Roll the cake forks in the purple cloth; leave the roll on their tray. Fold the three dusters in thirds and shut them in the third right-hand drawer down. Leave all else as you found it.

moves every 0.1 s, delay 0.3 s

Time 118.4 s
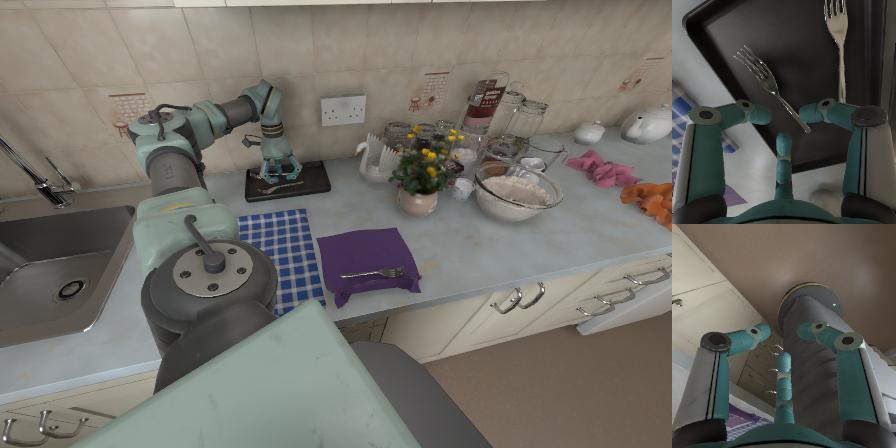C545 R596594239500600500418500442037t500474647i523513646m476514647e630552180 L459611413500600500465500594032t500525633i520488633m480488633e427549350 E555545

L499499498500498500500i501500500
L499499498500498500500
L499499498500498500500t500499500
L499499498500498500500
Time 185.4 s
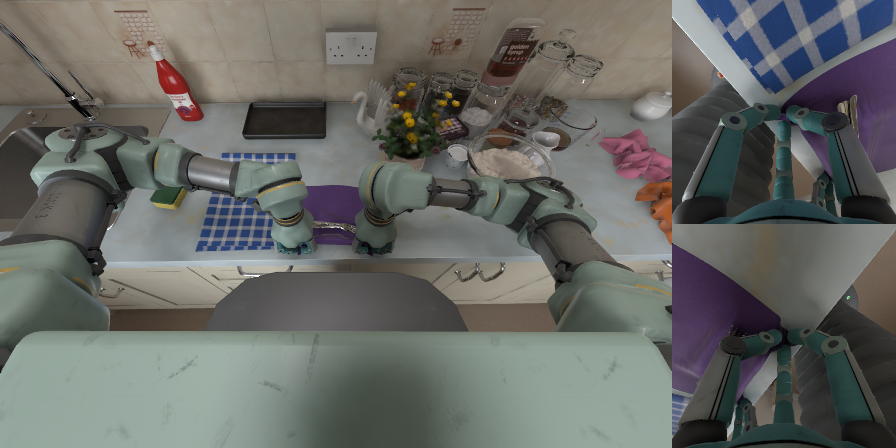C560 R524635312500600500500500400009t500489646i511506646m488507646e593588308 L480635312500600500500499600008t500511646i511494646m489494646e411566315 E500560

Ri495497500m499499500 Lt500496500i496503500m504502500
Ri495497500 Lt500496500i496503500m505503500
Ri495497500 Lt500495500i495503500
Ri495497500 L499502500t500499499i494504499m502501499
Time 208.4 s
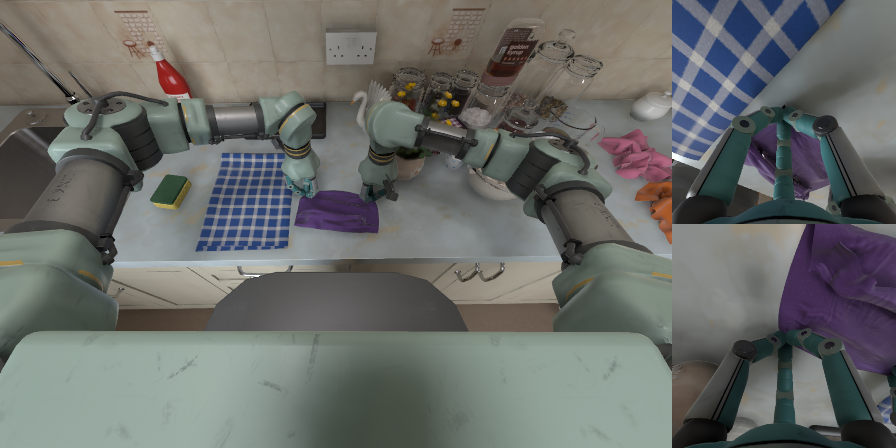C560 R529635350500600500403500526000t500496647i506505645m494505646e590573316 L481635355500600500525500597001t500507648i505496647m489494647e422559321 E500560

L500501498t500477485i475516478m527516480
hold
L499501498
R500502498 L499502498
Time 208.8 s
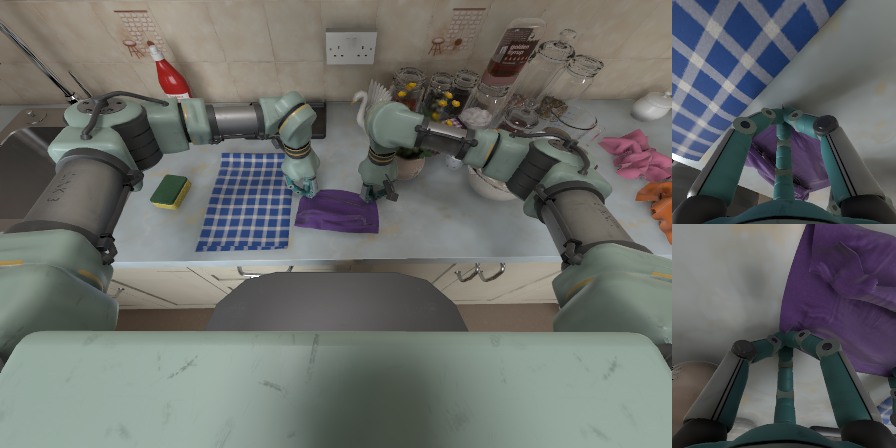C560 R528635350500600500403500526000t500496647i506504645m495505646e590573316 L481635355500600500525500597000t500505647i503496646m490494646e422559321 E500560

hold
hold
R500501498
hold
R500502498
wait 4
R501497497 L499497497
R501493496 L499493496
R502488496 L498488495
R502485496 L499485495
R502485496 L498485495
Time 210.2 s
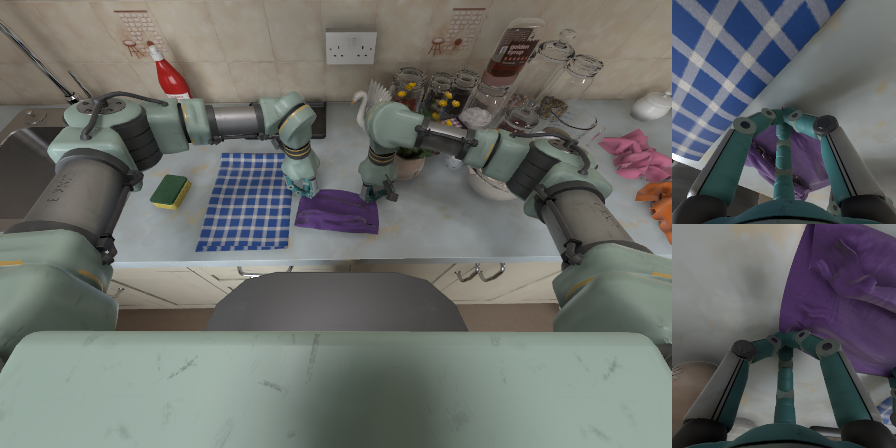C560 R529635349500600500403500526000t500496647i506504645m495505646e590572316 L481635354500600500525500597000t500505647i503496646m490494646e421559321 E500560

R501486495 L499486495
R501490497 L499490496
Rt500521486
hold
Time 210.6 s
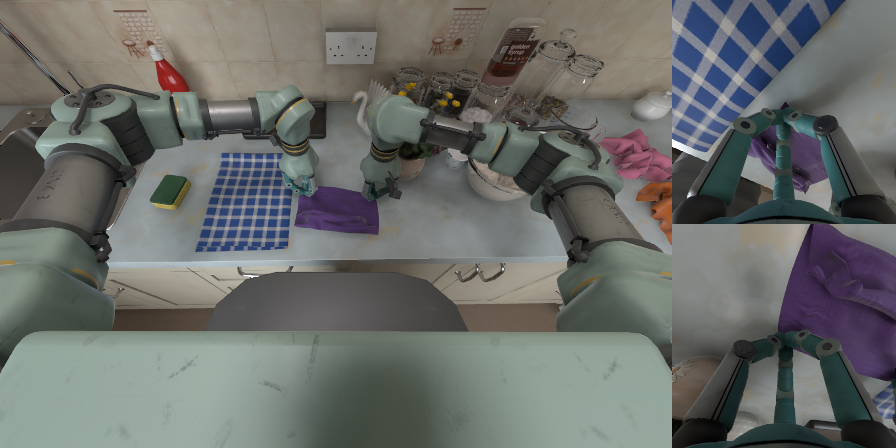C560 R529630348500600500403500526000t500496647i506504645m495505646e592569316 L481630353500600500525500597000t500505647i503496646m490494647e420556321 E500560

Lm526516480
Rt500519488i478487484m522485483
Rt500512492i486492491m514490490
Rt500505496i494497497m506495496
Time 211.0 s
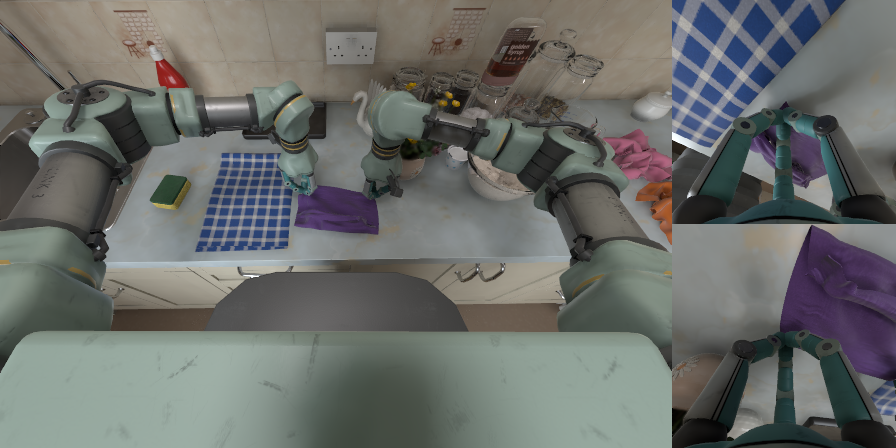C560 R529629348500600500403500526000t500496647i506504645m495505646e592568316 L481629353500600500525500597000t500505647i503496646m490493647e420555320 E500560

Rt500502498i498499499m502498498
hold
hold
hold
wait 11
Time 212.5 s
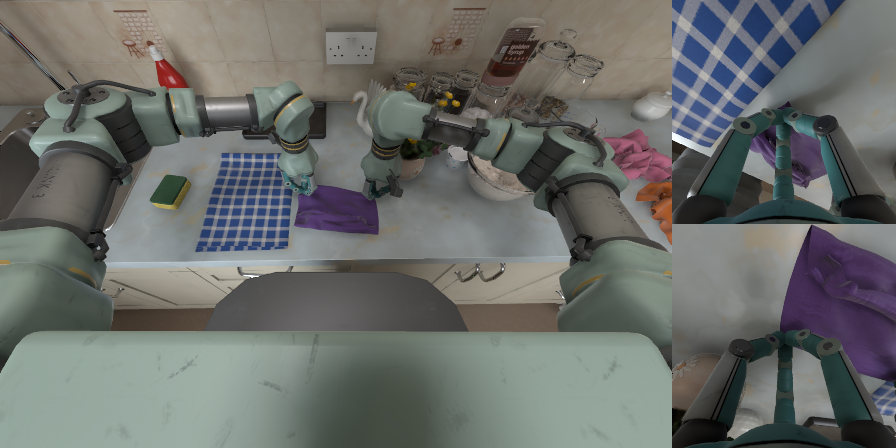C560 R529629348500600500403500526000t500494647i507505646m494506646e592568316 L481629353500600500525500597000t500505647i502496646m490493647e420555320 E500560

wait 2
Rm503497498
R500498498501500500500 L500498498
R499496496502500500500 L500496496502500500500
R499495494503499500500 L499495495
R499494493504500500500 L499494493503500500500
R500494492504500500500m504497498 L499495493503500500500
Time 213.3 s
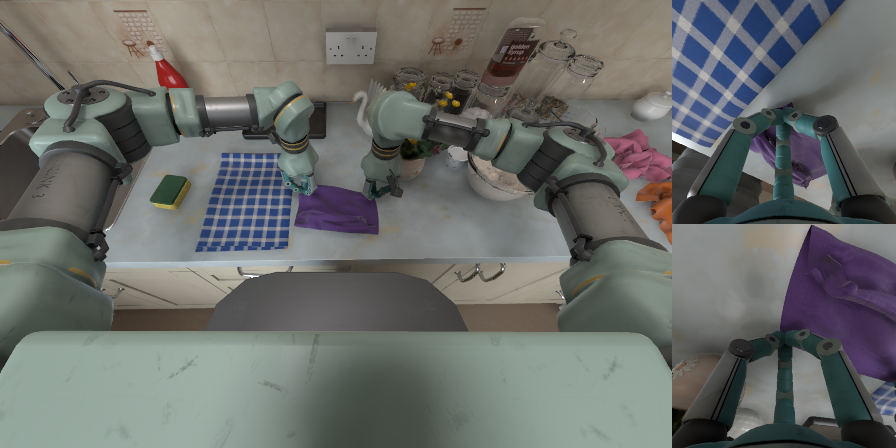C560 R529629348500600501403500526000t500494647i507505646m494505646e592568316 L481629352500600501525500597000t500505647i502496646m490493647e419555320 E500560

R500493493504500500500 L500495493504500500500
R500494493503500500500 L500495494
R499494493503500500500 L499495494503500500500
R499494493504500500500 L499495494503500500500
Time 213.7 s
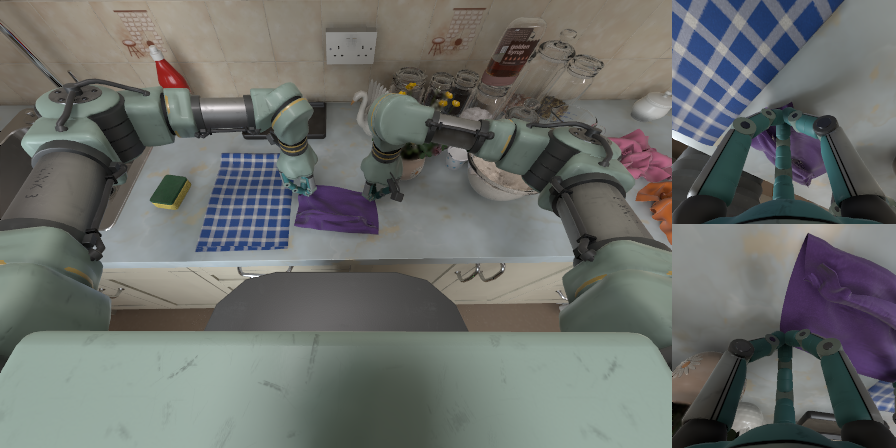C560 R529627346500600506403499525000t500494647i507505646m494505646e594567316 L481627350500600505525495597000t500505647i502496646m490493647e418554320 E500560

R499494493504500500500 L499495494503500500500
R499494493504500500500 L500494494503501500500
R499494493503500500500 L500494493503500500500
R499494493504500500500 L499495493503500500500
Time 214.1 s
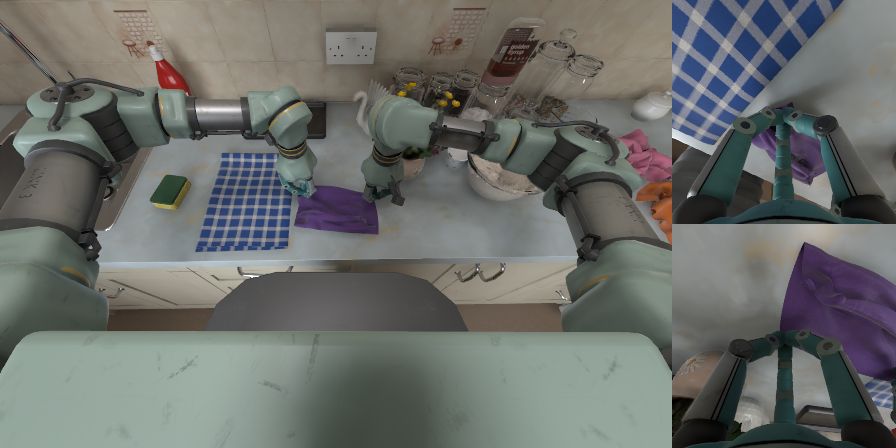C560 R529625344500599510403498525000t500494647i507505646m494505646e595566315 L480626349500600508525492596000t500505647i502496646m490493647e416554319 E500560

R500494493504500500500 L499495493503500500500
R500495492504500500500 L499496494503500500500
R500495493503499500500 L500496493503500500500
R499495493503500500500 L500496493503500500500
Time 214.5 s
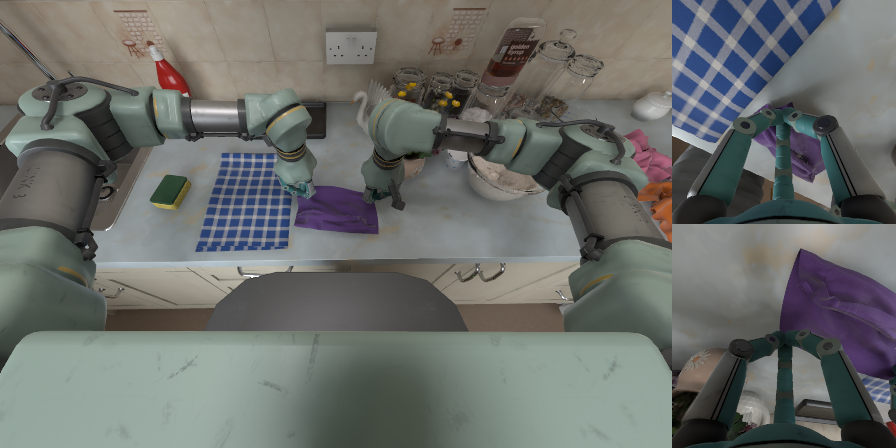C560 R529624342500599514403496525000t500494647i507505646m494505646e596565315 L480625347500599512526489596000t500505647i502496646m490493647e415553319 E500560

R499495493504500500500 L500496492503500500500
R499495492504500500500 L499496492503500500500
R499496491504500500500 L499497492504500500500
R499496491504500500500 L499497492
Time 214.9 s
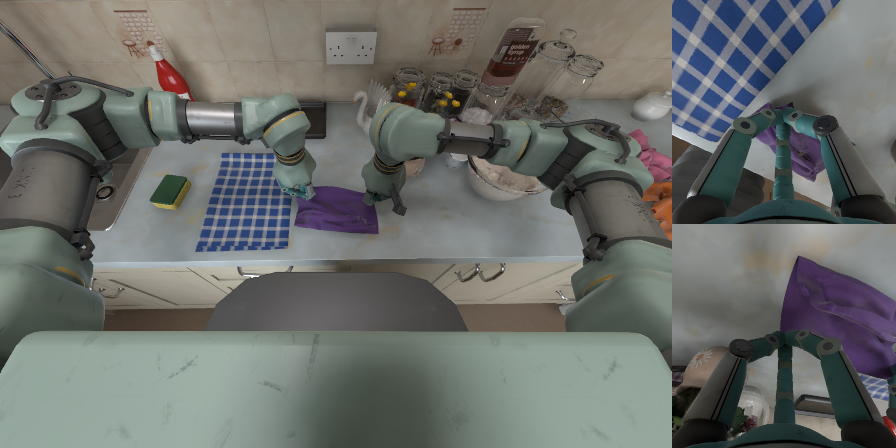C560 R529623340500598518403495525000t500494647i507505646m494505646e597565315 L480624345500599515526485596000t500505647i502496646m490493647e414552319 E500560

R499497491504500500500 L499497492503500500500
R499496492504500500500 L499497492503500500500
R500497492504500500500 L499497493503500500500
R499496492504500500500 L500497493503500500500
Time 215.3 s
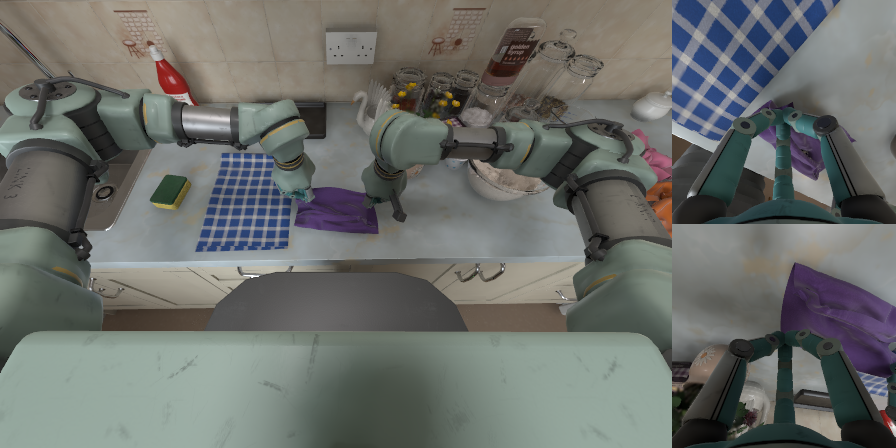C560 R528622337500597523403494525000t500494647i507505646m494505646e598564315 L480623343500598519526481595000t500505647i502496646m490493647e412552318 E500560

R500497491504500500500 L500497493503500500500
R499497492504500499500 L500497492504500500500
R500497491503500499500 L499497492
R499497492503500499500 L499497492503500500500
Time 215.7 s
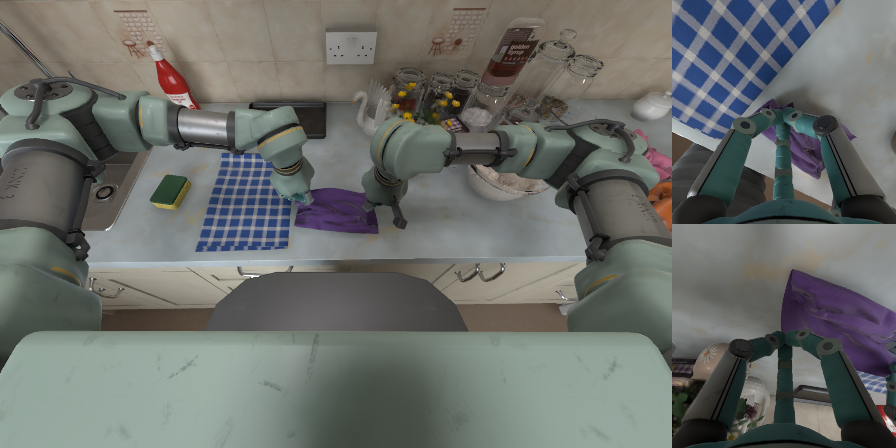C560 R528621336500596528403493524000t500494647i507505646m494505646e598564315 L480622341500597522526478594000t500505647i502496646m490493647e412552318 E500560

R499497491504500500500 L499498493503500500500
R499498491505500500500 L500499492503500500500
R499499491505500500500 L500500492503500500500
R499499491504500500500 L500501492503500500500
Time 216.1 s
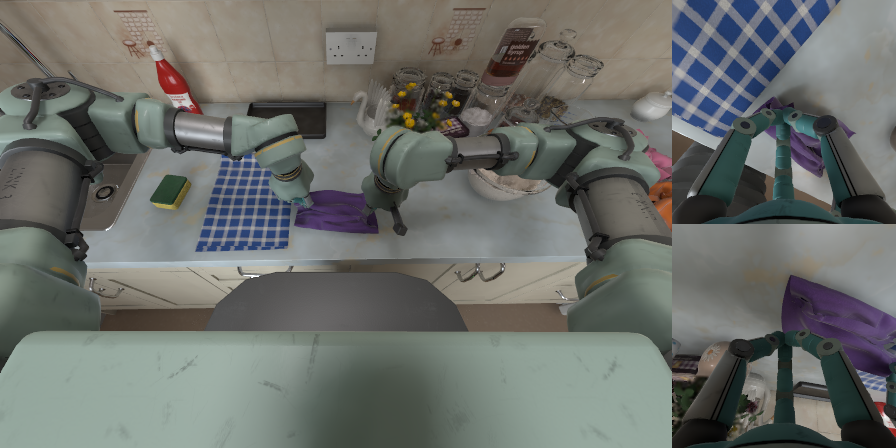C560 R528620333501595532403492524000t500494647i507505646m494505646e598563315 L480622339500596527526474593000t500505647i502496646m490493647e411551318 E500560

R499500492504500500500 L500501493503500500500
R500501492504500500500 L499502493503500500500
R499502492505500500500 L499502492503500500500
R499502492505500500500 L499502492503500500500
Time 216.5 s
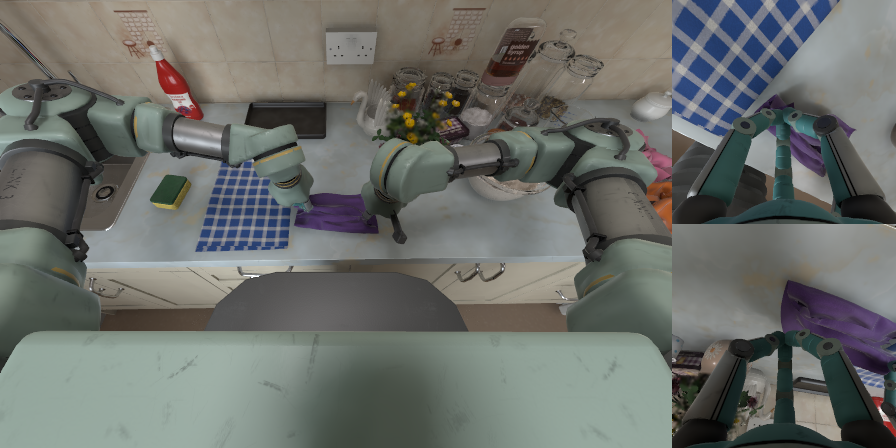C560 R528620331501593537403491524000t500494647i507505646m494505646e597564315 L480622337500595530526471592000t500505647i502496646m490493647e411552318 E500560

R499502491505500500500 L500501492503500500500
R500502491504500500500e497509498 L500501493503500500500
R500503491504500499500 L500501493
R499503492504500500500 L500501493502500500500
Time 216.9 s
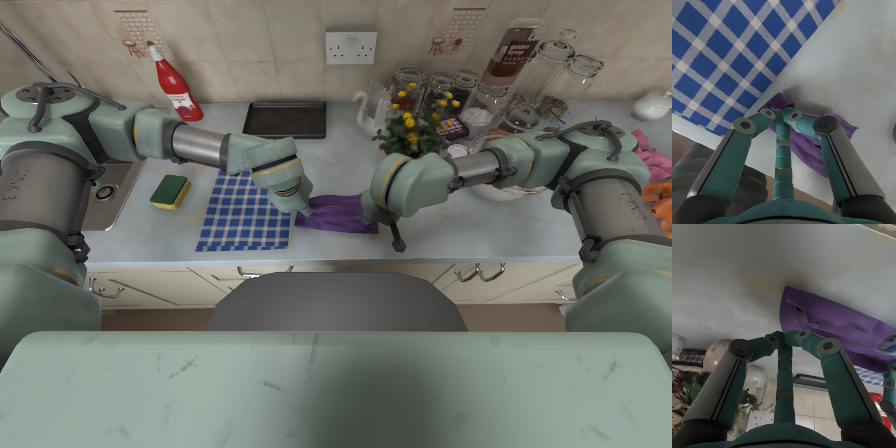C560 R528621329500591542403490523000t500494647i507505646m494505646e596565315 L479623335500594533525468591000t500505647i502496646m490493647e411553317 E500560

R499502492505500500500 L500502493502500500500
R499502492505500500500 L500502493503500500500
R499503492505500500500 L500502493
R499503492504500500500 L500502493503500500500
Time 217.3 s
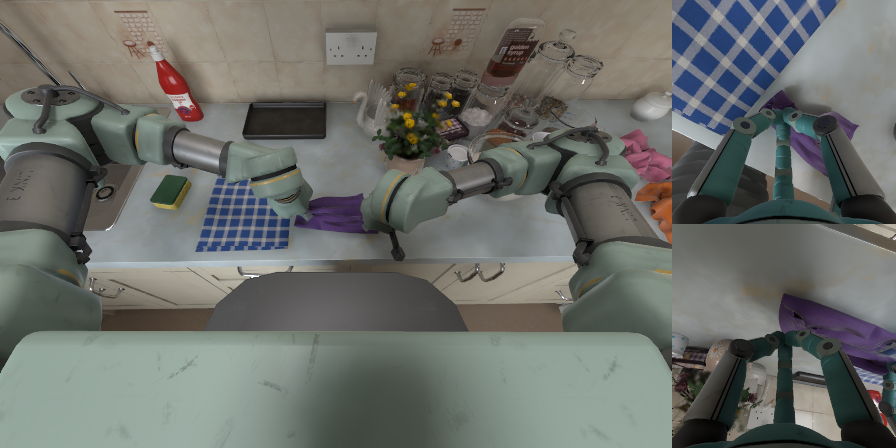C560 R527623326500588547403489522000t500494647i507505646m494505646e595568315 L479624332500593536526465590000t500505647i502496646m490493647e411554318 E500560

R500504493504500500500 L500503494
R500504494504500500500 L499504494502500500500
R500504494505500500500 L500504495
R499504494505500500500 L500504494502500500500e501501501
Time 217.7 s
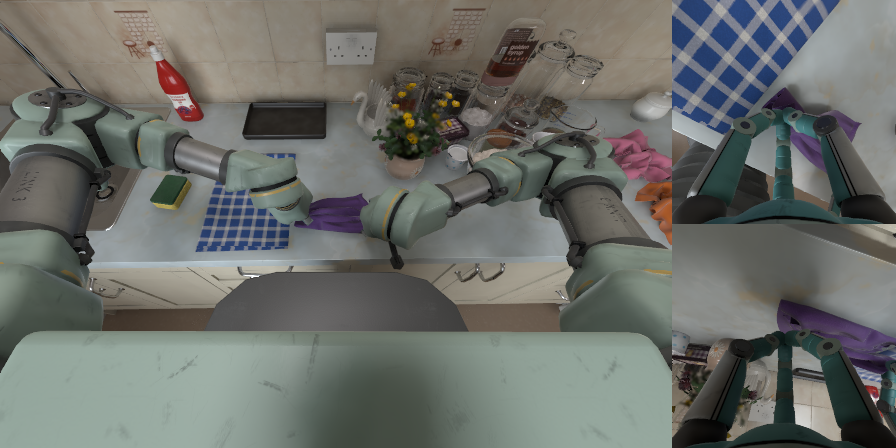C560 R527624324501586552403488522000t500494647i507505646m494505646e593570315 L479626331500592539526463589000t500505647i502496646m490493647e412555318 E500560

R499505494505500499500 L501503494e505495503
R499505494504500499500 L500503494502500500500e507487505
R500505494504500500500 L500503495502500500500e508483506
R500504494504500500500 L499504495e509484505
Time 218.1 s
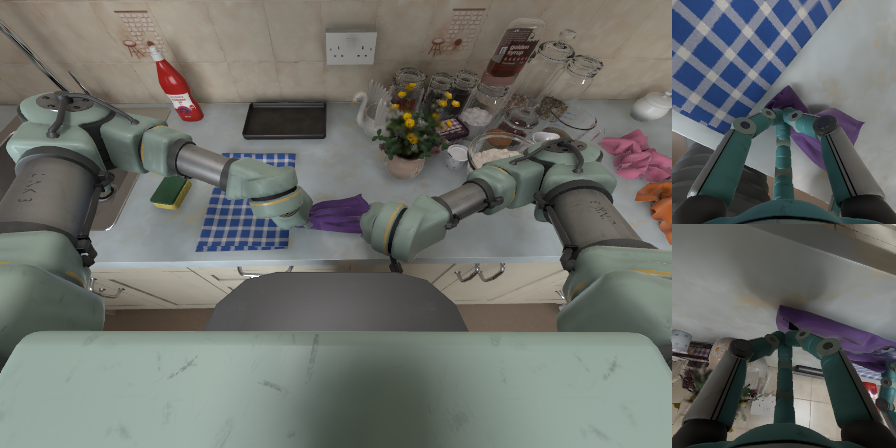C560 R527626323501583556403487521000t500494647i507505646m494505646e591573315 L479627329500592540526461589000t500505647i502496646m491493647e413555318 E500560

R500505494503500500500 L499504495501500500500e509487504
R499504494503500500500 L500504496e507488504
R499505495503500500500 L500505496e509489504
R499505495 L500505496e509492503
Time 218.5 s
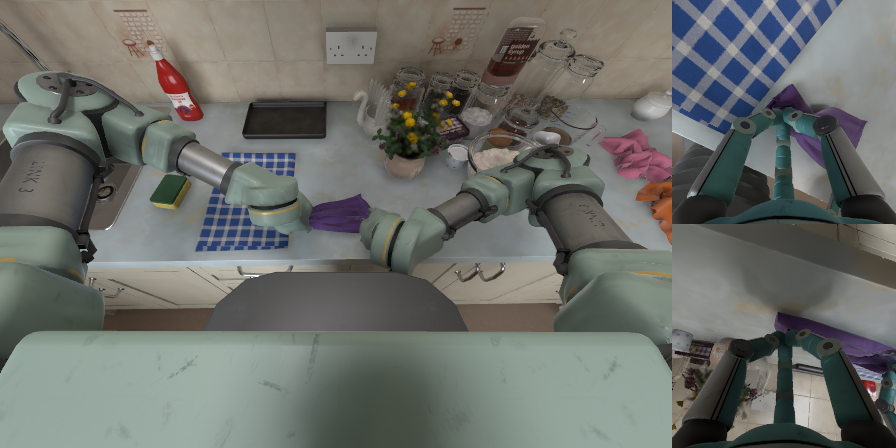C560 R527628321501580560403486520000t500494647i507505646m494505646e590576315 L479629328500591542525460588000t500505647i502496646m491493647e416549320 E500560

R500505495 L500504496e510492503
R500505496 L500504496e508491503
R500506496 L499505497e509493503
R500505496m504496498 L499505497e508494503
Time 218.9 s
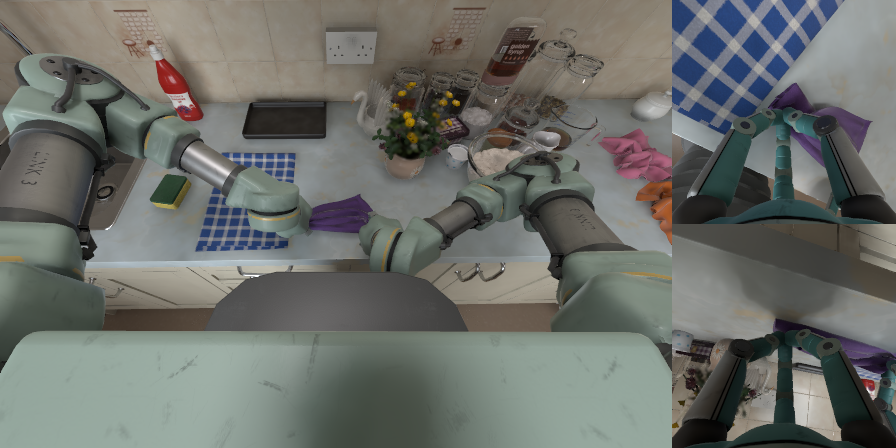C560 R527630320501579562403485520000t500494647i507505646m494505646e589579314 L479631327501591542526459588000t500505647i502496646m491493647e420546321 E500560

R499505496 L500504497e509492503
R499504496 L500503497e508494502
hold
R500500498t500509495i491496495m509494494
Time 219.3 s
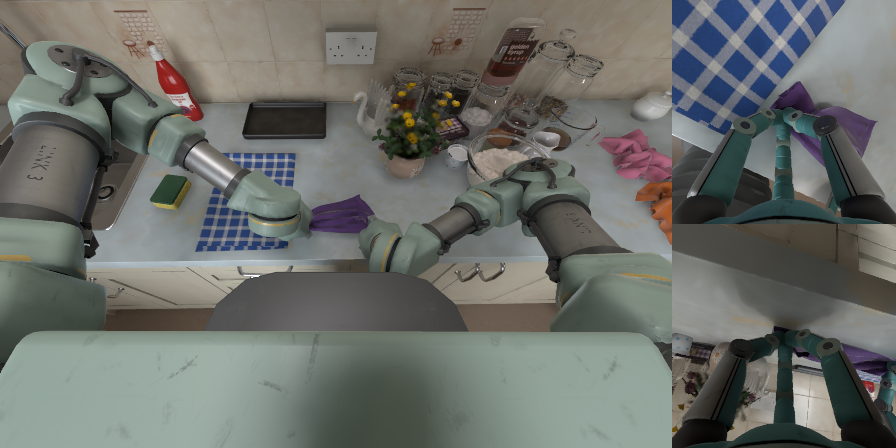C560 R527633319501579562403485520000t500494647i507505646m494505646e589581313 L479633326501591542526460588000t500505647i502496646m491493647e423543323 E500560

Rt500517491i482490488m518488487
Rt500523485i475486480m525484479
hold
R500497499t500521486i477486481m523485480
R500493499498500500500t500511492i486491489m514490488
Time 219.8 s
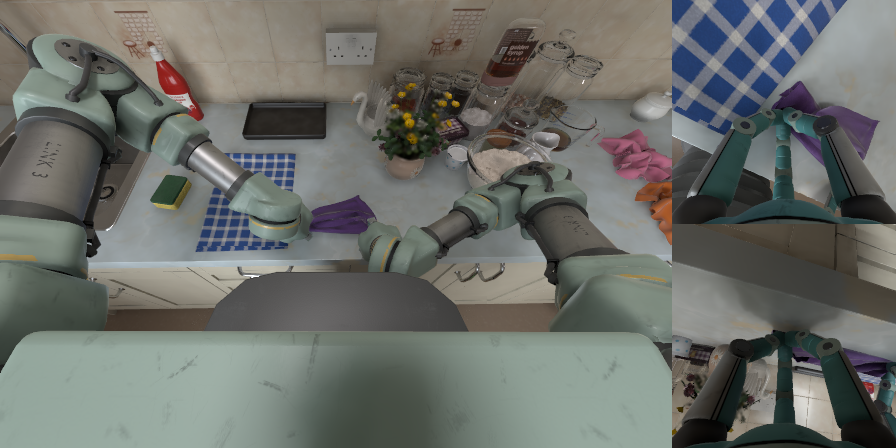C560 R527634319501579562403485520000t500496646i506504645m495505646e589582312 L479634326501591542526460588000t500505647i502496646m491493647e424542323 E500560

R501487499495500500500t500492499i504501498m495501498
R502480500492501500500t500481500i515508501m484508501
R502476502489501500500t500481501i516509502m483509502
R501476507486500500500
R499479513484500500500i506504501m494503501
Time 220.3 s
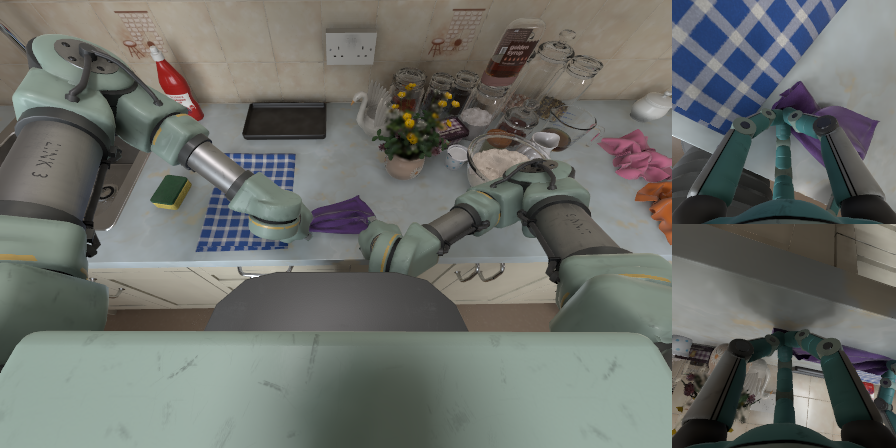C560 R527631319501581559403486520001t500491645i508504644m493505644e590578314 L479634326501591542526460588000t500505647i502496646m491493647e424542323 E500560

R497482519482500501500
R496484523481500501500
R495485524481500501500
R495487524482500501500
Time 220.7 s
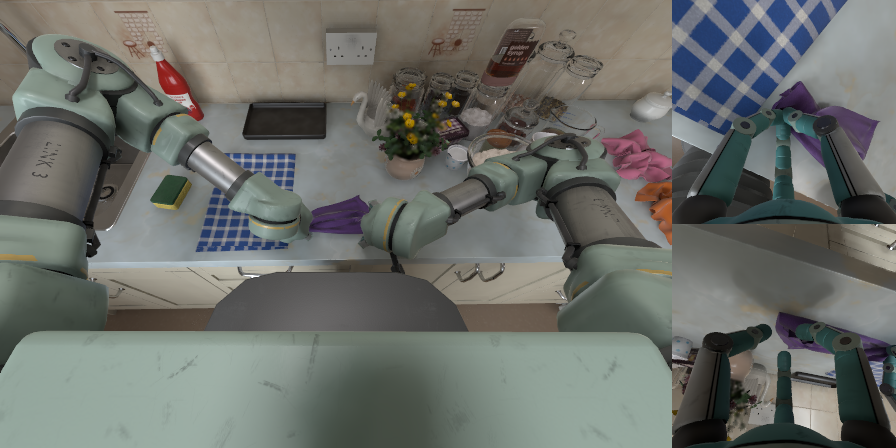C560 R528624322501589545403490523035t500475647i522512646m478513647e594567316 L479634326501591542526460588000t500505647i502496646m491493647e424542323 E500560

R495490524484500501500
R495493525486500501500
R496497526488500500500
R496499527490500500500
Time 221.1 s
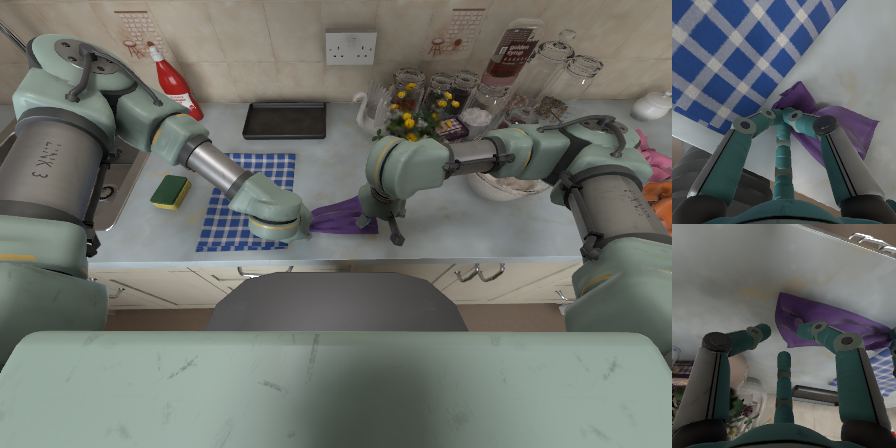C560 R526620330500597523403494525035t500474647i523513646m478513647e595561317 L479634326501591542526460588000t500505647i502496646m491493647e424542323 E500560

R496501527491500500500e486506505
R496501525492500500500
R496501521494500500500
R497500515495500500500
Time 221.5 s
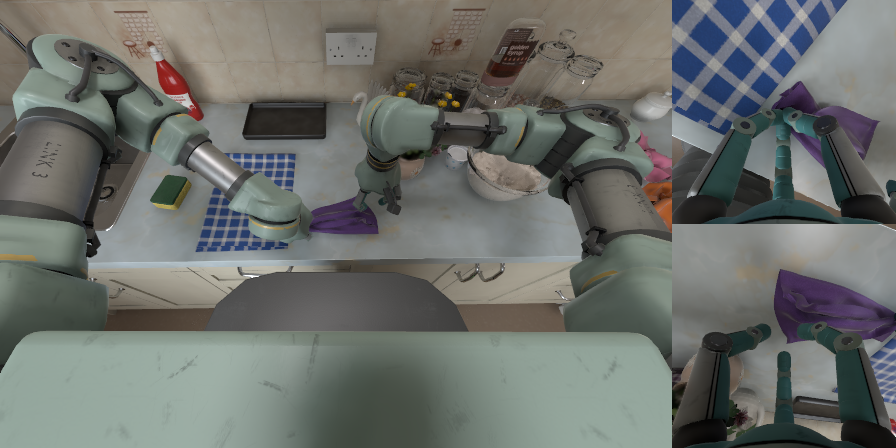C560 R524619339500600509403498526035t500474647i523513646m478513647e592561318 L479634326501591542526460588000t500505647i502496646m491493647e424542323 E500560

R499499508
R500499502
hold
hold
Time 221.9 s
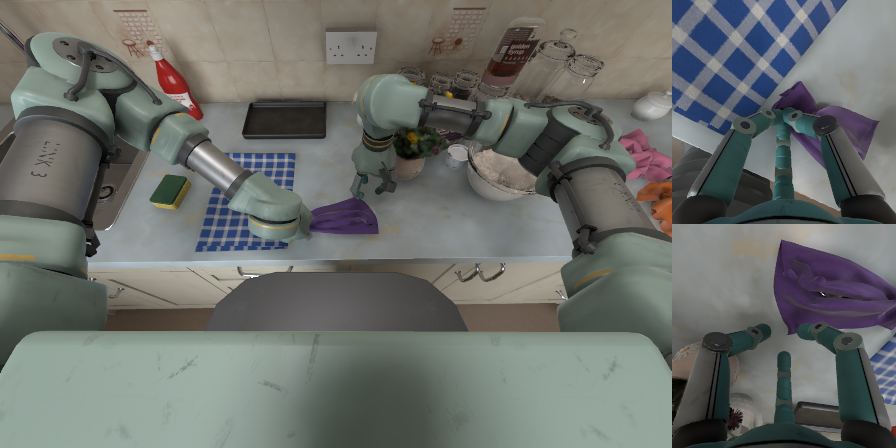C560 R523620346500600500403500526035t500474647i523513646m478513647e588561319 L479633326501591542526460588000t500505647i502496646m491493647e424542323 E500560

R499501499501503500500t500501500
R497503499501506500500t500506498i493496497m507496497
R495507498500511500500t500502500i498499500m502499500
R493508497500515500500t500506498i492496497m508495497
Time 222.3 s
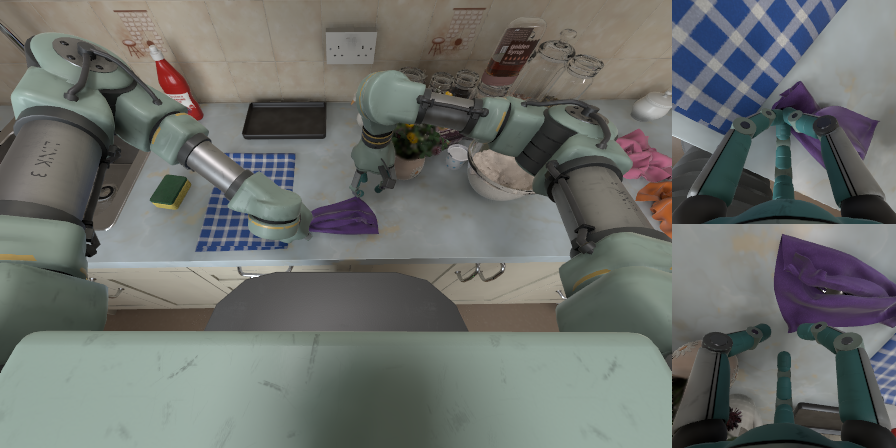C560 R523620347500600500404500526035t500475647i523513646m478513647e588561320 L479633326501591542526460588000t500505647i502496646m491493647e424542323 E500560

R492510497500517500500t500498501i501501502m498501502
R492510498501518500500m498501501
R492510498500518500500t500497501
R493510497500517500500
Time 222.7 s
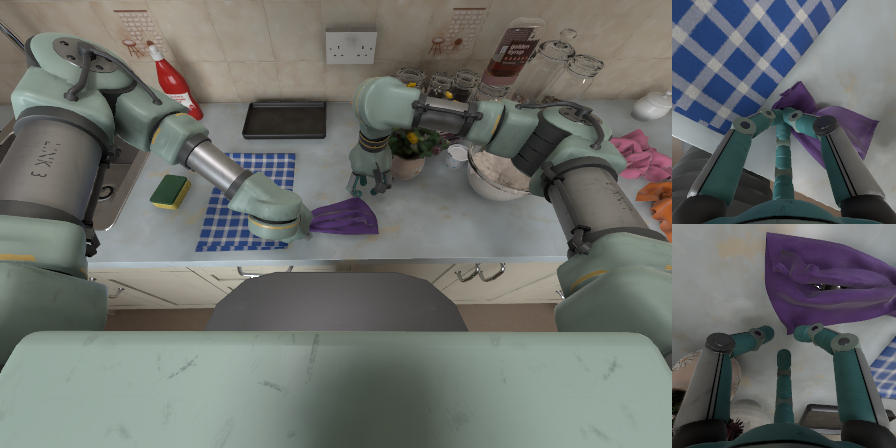C560 R521623346500600500410500543026t500478646i518511646m483510646e586562320 L479633326501591542526460588000t500505647i502496646m491493647e424542323 E500560

R494511498500514500500i501500500
R496513498500510500500
R498515498
R500515498
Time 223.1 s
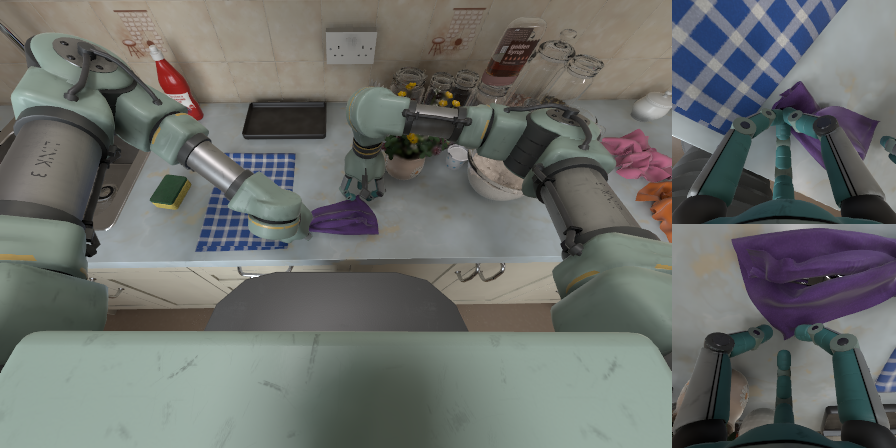C560 R519627346500600500419500559030t500477646i520512647m480511646e584563320 L479633326501591542526460588000t500505647i502496646m491493647e424542323 E500560

R500513498
R500509499501500500500
R500505499
hold
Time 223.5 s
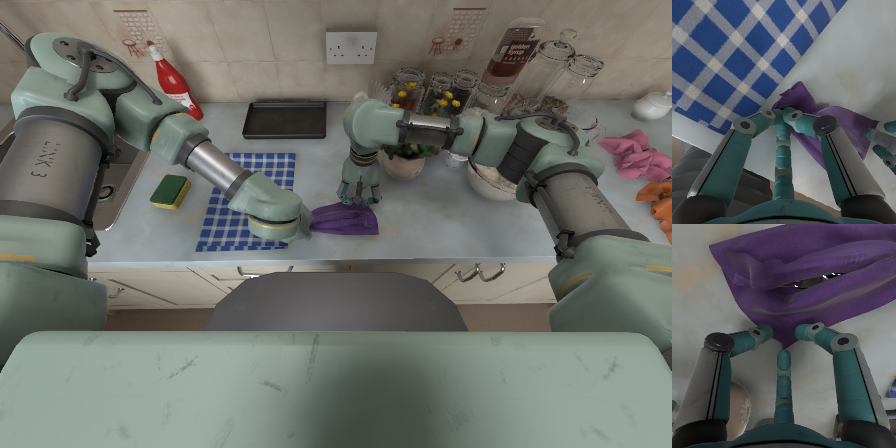C560 R518633346501600500422500562030t500477646i520512647m480512646e583567320 L479633326501591542526460588000t500505647i502496646m491493647e424542323 E500560

hold
hold
hold
R500500499
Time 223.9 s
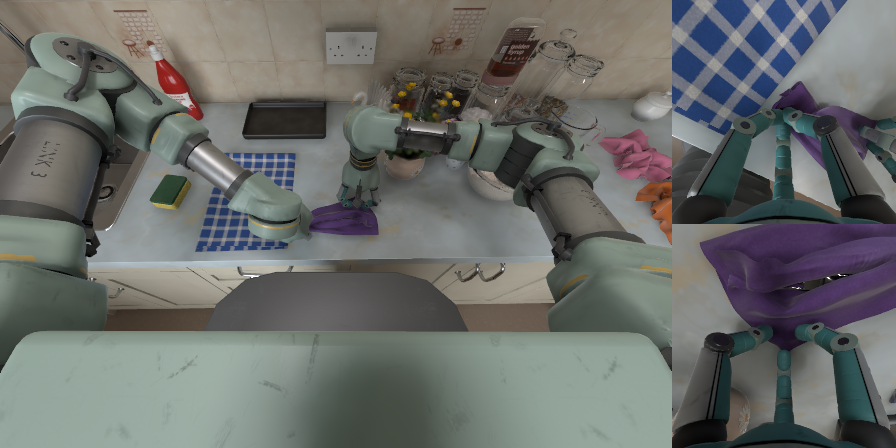C560 R518634346501600501422500562030t500477646i520512647m480512646e583568319 L479633326501591542526460588000t500505647i502496646m491493647e424542323 E500560

R500501499
R500503499
R500503499
R500503499
R500503499
Ri501501500m499501500
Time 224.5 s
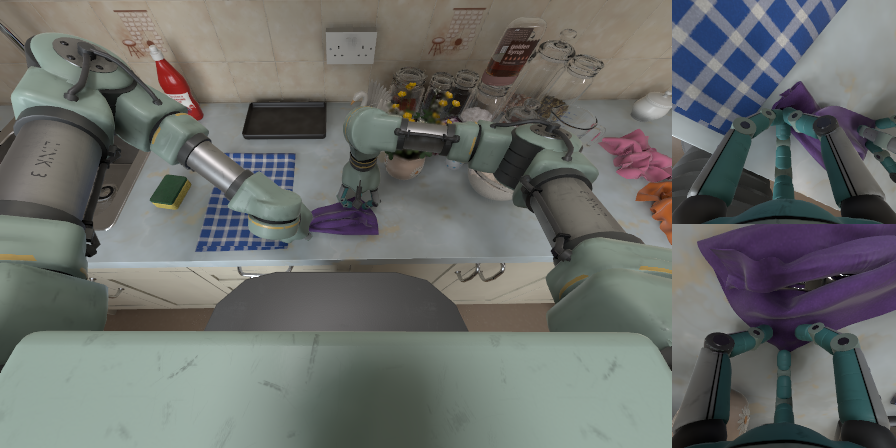C560 R518635346500600501422500562030t500477646i520511646m480511646e583569319 L479633326501591542526460588000t500505647i502496646m491493647e424542323 E500560

hold
R501502499m499501501
hold
Rt500499501i501502501
Rm498501501
hold
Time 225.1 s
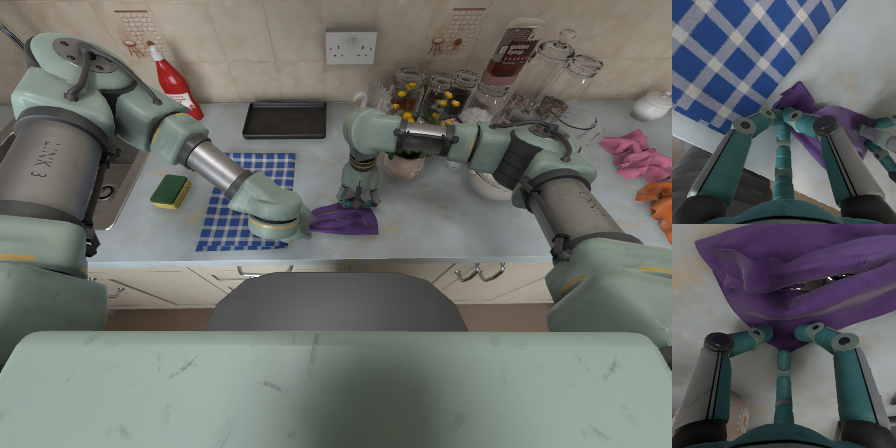C560 R518635346500600501422500562030t500477647i520511647m480512647e583569320 L479633326501591542526459588000t500505647i502496646m491493647e424542323 E500560

Ri501501501 L500499499
hold
Ri502501502m498502501
hold
Rt500503501i498499501m502499501
Rt500505500i496498500m504498500
R501502499t500506500i495497500m504497500
Rt500506500i495497500m505497500
Rt500505500i496498500m504497500
Rt500505500i496498500m504498500
Rt500505500i496498500m504498500
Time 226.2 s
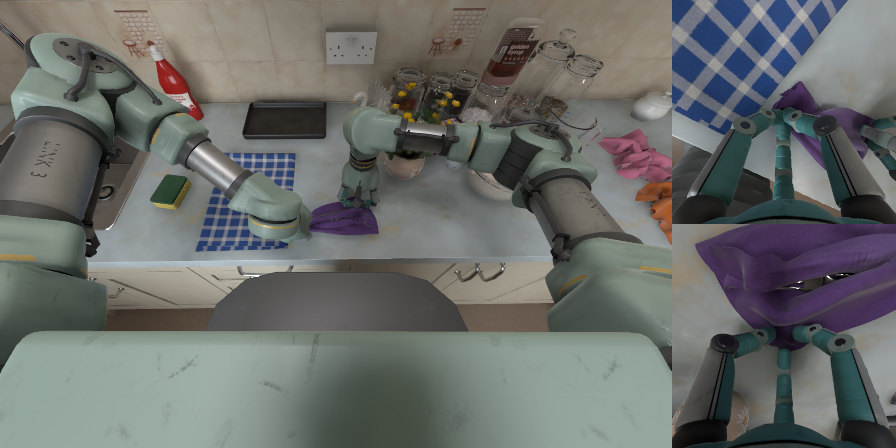C560 R518635346500600501422500562020t500483647i516509646m483510646e583569320 L479633326501591542526460588000t500505647i502496646m491493647e424542323 E500560

Rt500504500i496498500m504498500
Rt500504500i496498500m504498500
R501502498t500505500i496497500m504497500
Rt500504500i496497500m504497500
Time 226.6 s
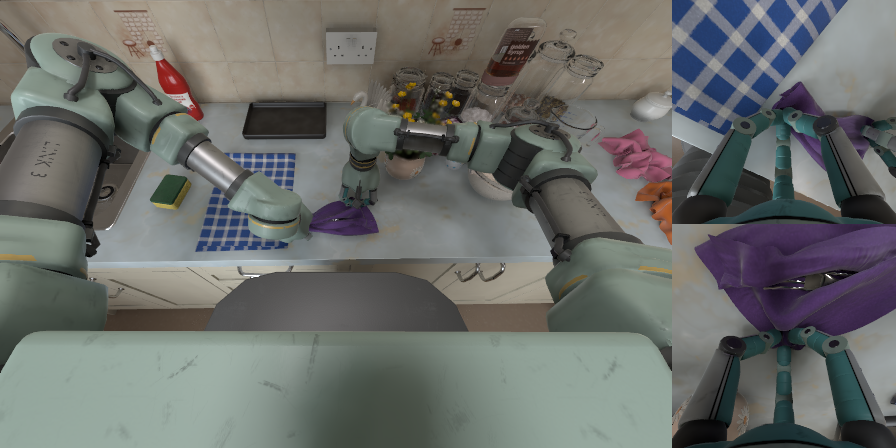C560 R518635346500600501422500562008t500489647i511507647m489507647e583569320 L479633326501591542526459588000t500505647i502496646m491493647e424542323 E500560

Rt500500499i500499500m504497500
Rt500500499m505496499
Rt500507496i492494495m508495495
R501502498t500521489i476486483m522487483
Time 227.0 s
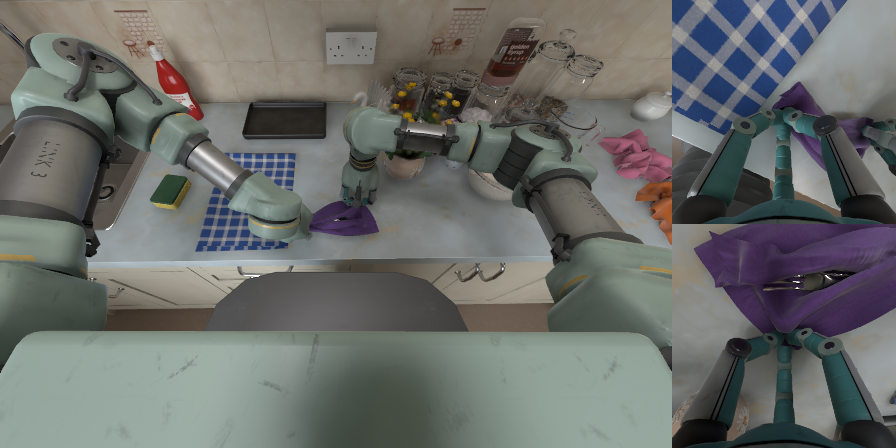C560 R518635346500600501422500562004t500491647i509506647m492506647e583569320 L479633326501591542526459588000t500505647i502496646m490494647e424542323 E500560

Rt500532478i464480467m534480466
Rt500534474i462477460m537477460
hold
Ri462477461
R500502498
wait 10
R501497497
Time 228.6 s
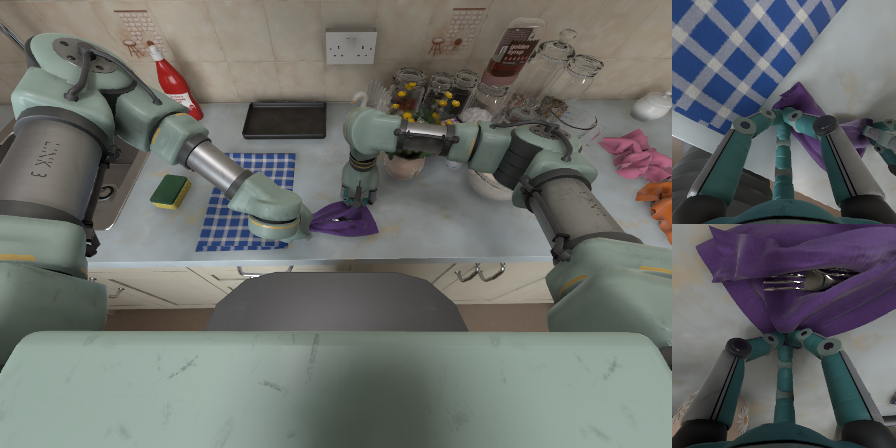C560 R518635346500600501422500562001t500493646i508506646m493506647e583569320 L479633326501591542526460588000t500505647i502496646m490494647e424542323 E500560

R503495496
R504492495
R505489494
R505488494
R505487494
R504488495
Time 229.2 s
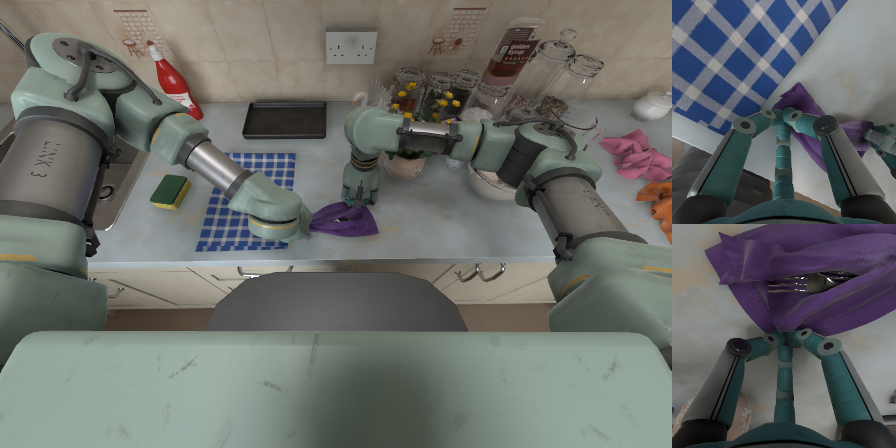C560 R519633345500600501422500562001t500493646i508506646m493506647e584567319 L479633326501591542526460588000t500505647i502496646m490494647e424542323 E500560

R504488495
R503492496
hold
hold
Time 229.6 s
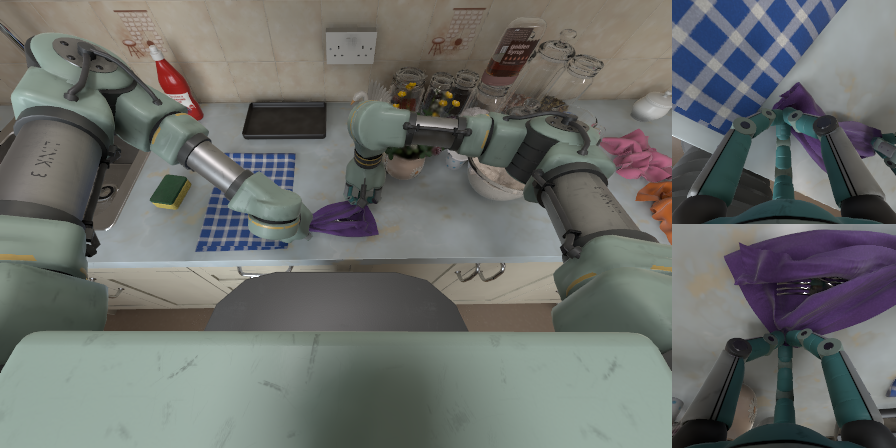C560 R520629343500600501422500562001t500493646i508506646m493506647e586564319 L479633326501591542526459588000t500505647i502496646m490494647e424542323 E500560

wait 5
R501495495502500500500 L500495501
R502491491505500500500 L500491504499500500500
R503488488507500500500 L500487507498500500500
R504488487508500500500 L500487507498500500500
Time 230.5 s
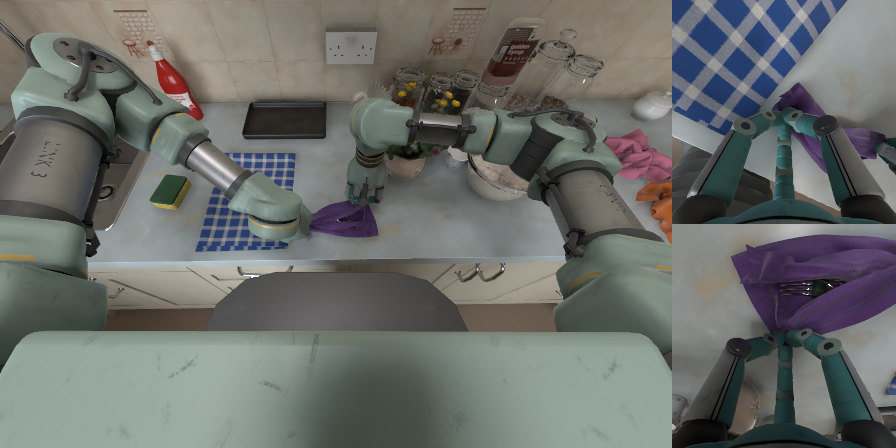C560 R521628342500600501422500562001t500493646i508506646m493506647e587564319 L479633326501591542526460588000t500505647i501495645m490495646e424542323 E500560

R504489487507500500500 L500487507498500500500
R503490487507500500500 L500488507498500500500
R502491487507500500500 L500489506498500500500
R502493486507500500500 L499491503
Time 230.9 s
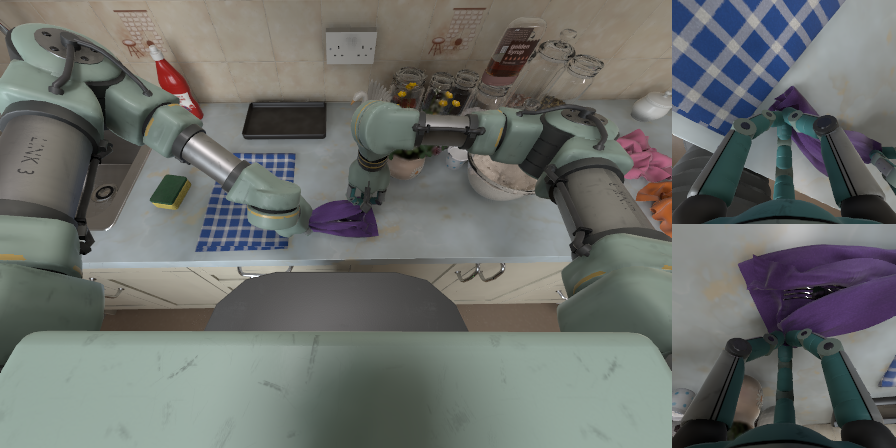C560 R522625339500600509422495562001t500493646i508506646m493506647e590561319 L479630328501592540526461589000t500505647i501495645m490495646e422538322 E500560

R502495484507500500500 L499493501
R501496484507500500500 L499493501
R501496484508500500500 L500493501
R501496484508500499500 L500494500
